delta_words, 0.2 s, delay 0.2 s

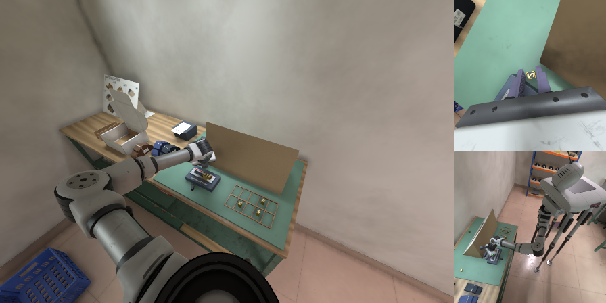R -130 608 562, -15 87 47, 95 0 31, 23. Base. Head -9 43. Camera 1479, 0 68 73, 100 0 0

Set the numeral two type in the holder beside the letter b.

R left 1 down 7 away 3 tipaway 0 close 10 B500500500
